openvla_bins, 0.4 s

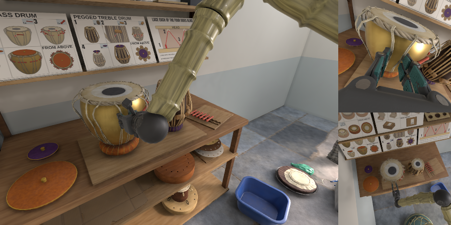R -164 22 655, -52 -8 85, 83 -27 48, 32. Base. Camera 581, 1 -89 -46

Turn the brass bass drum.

156 118 150 128 79 101 33 128 128 128
